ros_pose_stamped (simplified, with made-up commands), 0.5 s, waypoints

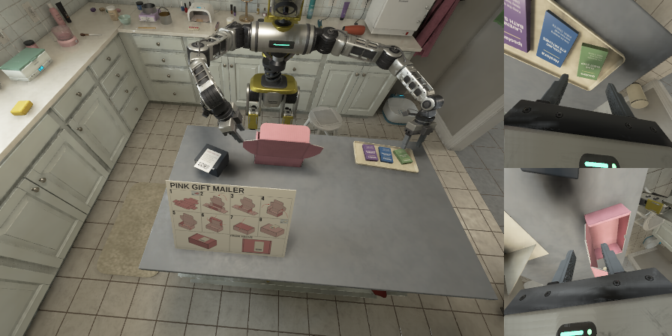R 569 -157 1092, -11 41 -90, -99 3 13, 48. L 449 660 951, 33 8 -94, -23 97 0, 70. Base. Camera 1146 -100 1715, -56 -1 -83, -5 100 3
right_pose: {position: {x: 0.5690, y: -0.1565, z: 1.0924}, orientation: {x: -0.671, y: 0.708, z: 0.191, w: 0.105}}
right_gripper: {position: 0.0480}
left_pose: {position: {x: 0.4492, y: 0.6603, z: 0.9507}, orientation: {x: -0.113, y: 0.979, z: 0.020, w: 0.169}}
left_gripper: {position: 0.0703}
base: {forward: 0.0000, left: 0.0000, turn_left: 0.000}

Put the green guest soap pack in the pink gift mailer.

right_pose: {position: {x: 0.5689, y: -0.1567, z: 1.0924}, orientation: {x: -0.671, y: 0.709, z: 0.188, w: 0.106}}
left_pose: {position: {x: 0.4542, y: 0.6626, z: 0.8899}, orientation: {x: -0.109, y: 0.979, z: 0.020, w: 0.172}}
